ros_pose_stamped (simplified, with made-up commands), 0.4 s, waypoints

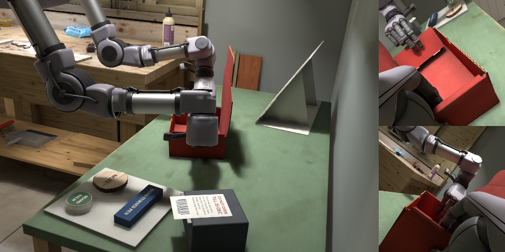R 491 -121 60, -2 53 -85, -3 85 53, 18, tips 16 32 123, 22 65 125, 5 65 125, -11 41 62, -27 38 56. L 495 111 38, 1 3 -100, -3 100 3, 3, tips 14 -31 124, 21 -49 124, 5 -49 123, -12 -43 56, -28 -40 52. Base. Camera 513 -1093 515, -3 92 -39, 100 6 5
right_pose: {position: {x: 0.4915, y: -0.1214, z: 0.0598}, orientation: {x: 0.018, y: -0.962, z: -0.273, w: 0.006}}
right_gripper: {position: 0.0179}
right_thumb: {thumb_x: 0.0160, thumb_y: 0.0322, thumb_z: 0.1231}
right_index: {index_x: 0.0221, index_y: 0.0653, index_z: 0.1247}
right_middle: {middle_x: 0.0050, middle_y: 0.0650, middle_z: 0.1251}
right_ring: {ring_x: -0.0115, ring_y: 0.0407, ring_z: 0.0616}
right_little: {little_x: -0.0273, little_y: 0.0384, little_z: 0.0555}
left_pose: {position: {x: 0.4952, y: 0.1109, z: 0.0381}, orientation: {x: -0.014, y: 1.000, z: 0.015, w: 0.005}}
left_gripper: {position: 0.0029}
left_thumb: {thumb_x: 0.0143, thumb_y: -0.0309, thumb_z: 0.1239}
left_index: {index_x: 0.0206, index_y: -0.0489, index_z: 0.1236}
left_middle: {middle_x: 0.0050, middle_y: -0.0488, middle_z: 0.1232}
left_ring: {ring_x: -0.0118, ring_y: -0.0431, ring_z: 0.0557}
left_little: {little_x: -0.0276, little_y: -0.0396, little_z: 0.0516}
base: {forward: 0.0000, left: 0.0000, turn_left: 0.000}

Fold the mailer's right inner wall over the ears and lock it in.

right_pose: {position: {x: 0.4918, y: -0.1197, z: 0.0552}, orientation: {x: 0.016, y: -0.974, z: -0.227, w: 0.006}}
right_gripper: {position: 0.0002}
right_thumb: {thumb_x: 0.0153, thumb_y: 0.0413, thumb_z: 0.1199}
right_index: {index_x: 0.0220, index_y: 0.0604, index_z: 0.1235}
right_middle: {middle_x: 0.0050, middle_y: 0.0596, middle_z: 0.1230}
right_ring: {ring_x: -0.0114, ring_y: 0.0407, ring_z: 0.0615}
left_pose: {position: {x: 0.4909, y: 0.1105, z: 0.0221}, orientation: {x: -0.015, y: 1.000, z: 0.012, w: 0.000}}
left_gripper: {position: 0.0000}
left_thumb: {thumb_x: 0.0198, thumb_y: -0.0700, thumb_z: 0.1049}
left_index: {index_x: 0.0198, index_y: -0.0349, index_z: 0.1159}
left_middle: {middle_x: 0.0050, middle_y: -0.0332, middle_z: 0.1138}
left_ring: {ring_x: -0.0117, ring_y: -0.0426, ring_z: 0.0569}
left_little: {little_x: -0.0272, little_y: -0.0389, little_z: 0.0522}
base: {forward: 0.0001, left: 0.0001, turn_left: 0.000}
